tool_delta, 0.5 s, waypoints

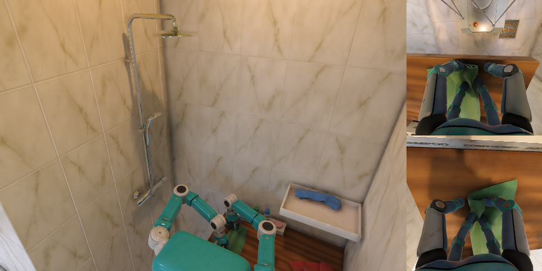R 188 1327 1156, 11 99 -5, 29 -8 -95, 38, tips 0 -32 123, 34 0 124, 0 19 126, -6 0 123. L 104 1327 988, 12 99 -6, -96 10 -28, 44, tips 0 32 123, 33 0 124, 0 -25 127, -8 0 123. Base. Camera 1357, 0 49 87, 100 0 0

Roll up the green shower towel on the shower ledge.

R479478496502498500485t500500501i500500500m500493497r501500499 L479521496498499500485t500500500i500500499m500506499r503500499
